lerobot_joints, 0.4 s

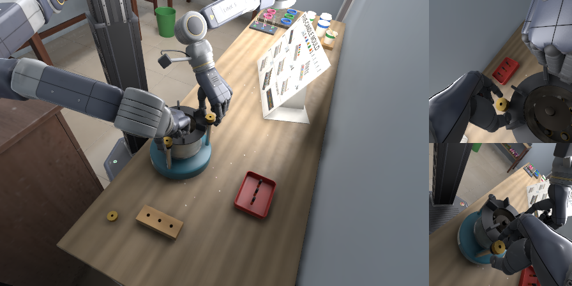R joints 25 86 -90 64 123 -89 -93, 480 -71 169, 0 1 -100, -66 75 0, 19, tips 15 23 124, 15 71 126, 7 43 74, -10 40 66, -21 39 59. L joints 27 96 -101 113 54 -83 103, 460 76 171, 0 -1 -100, -98 -19 0, 20, tips 15 -23 124, 15 -72 126, 6 -43 74, -10 -40 66, -21 -39 60. Torso joints 589. Base. Camera 847 -221 649, -48 41 -77, 55 83 10
{"right_j1.pos": 24.8, "right_j2.pos": 85.8, "right_j3.pos": -90.1, "right_j4.pos": 64.3, "right_j5.pos": 123.3, "right_j6.pos": -89.0, "right_j7.pos": -92.6, "right_grip.pos": 20, "right_thumb_x.pos": 14.8, "right_thumb_y.pos": 22.8, "right_thumb_z.pos": 124.3, "right_index_x.pos": 14.8, "right_index_y.pos": 70.8, "right_index_z.pos": 125.8, "right_middle_x.pos": 6.5, "right_middle_y.pos": 43.3, "right_middle_z.pos": 74.1, "right_ring_x.pos": -10.0, "right_ring_y.pos": 40.1, "right_ring_z.pos": 65.8, "right_little_x.pos": -21.2, "right_little_y.pos": 39.5, "right_little_z.pos": 59.1, "left_j1.pos": 27.4, "left_j2.pos": 96.1, "left_j3.pos": -101.2, "left_j4.pos": 113.1, "left_j5.pos": 53.8, "left_j6.pos": -83.0, "left_j7.pos": 102.7, "left_grip.pos": 21, "left_thumb_x.pos": 15.2, "left_thumb_y.pos": -22.6, "left_thumb_z.pos": 124.2, "left_index_x.pos": 15.0, "left_index_y.pos": -71.6, "left_index_z.pos": 125.7, "left_middle_x.pos": 6.1, "left_middle_y.pos": -43.2, "left_middle_z.pos": 73.6, "left_ring_x.pos": -10.2, "left_ring_y.pos": -40.3, "left_ring_z.pos": 65.8, "left_little_x.pos": -21.5, "left_little_y.pos": -38.9, "left_little_z.pos": 59.6, "t1.pos": 588.7, "forward.pos": 0.0, "left.pos": 0.0, "turn_left.pos": 0.0}

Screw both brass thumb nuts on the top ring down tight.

{"right_j1.pos": 14.0, "right_j2.pos": 86.6, "right_j3.pos": -90.4, "right_j4.pos": 52.7, "right_j5.pos": 120.2, "right_j6.pos": -105.4, "right_j7.pos": -116.5, "right_grip.pos": 20, "right_thumb_x.pos": 15.1, "right_thumb_y.pos": 23.0, "right_thumb_z.pos": 124.4, "right_index_x.pos": 14.7, "right_index_y.pos": 70.5, "right_index_z.pos": 125.8, "right_middle_x.pos": 6.5, "right_middle_y.pos": 43.4, "right_middle_z.pos": 74.4, "right_ring_x.pos": -10.0, "right_ring_y.pos": 40.1, "right_ring_z.pos": 65.6, "right_little_x.pos": -21.3, "right_little_y.pos": 39.6, "right_little_z.pos": 58.5, "left_j1.pos": 16.2, "left_j2.pos": 94.7, "left_j3.pos": -100.0, "left_j4.pos": 103.7, "left_j5.pos": 62.3, "left_j6.pos": -101.3, "left_j7.pos": 125.7, "left_grip.pos": 21, "left_thumb_x.pos": 15.4, "left_thumb_y.pos": -22.8, "left_thumb_z.pos": 124.0, "left_index_x.pos": 14.9, "left_index_y.pos": -71.5, "left_index_z.pos": 125.5, "left_middle_x.pos": 6.1, "left_middle_y.pos": -43.4, "left_middle_z.pos": 73.9, "left_ring_x.pos": -10.3, "left_ring_y.pos": -40.2, "left_ring_z.pos": 65.7, "left_little_x.pos": -21.2, "left_little_y.pos": -39.0, "left_little_z.pos": 59.7, "t1.pos": 587.4, "forward.pos": -0.2, "left.pos": 0.0, "turn_left.pos": 0.0}
